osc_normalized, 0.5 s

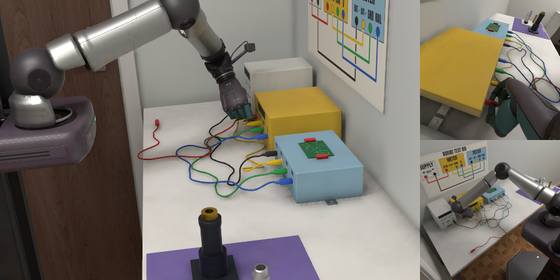R 578 292 32, 42 16 -89, -4 -98 -19, 0, tips 14 39 104, 18 60 108, 7 45 63, -10 43 56, -22 42 51. Base. Camera 342 -1234 608, 6 92 -38, 99 -10 -7

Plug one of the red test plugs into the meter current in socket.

[-0.005, -0.003, 0.000, 0.001, 0.001, -0.008, 1.00, -0.015, -0.087, 0.078, -0.026, 0.092, 0.081, 0.000, 0.000, 0.026, 0.005, -0.007, 0.027, 0.001, -0.005, 0.015, 0.002, 0.001, 0.000]
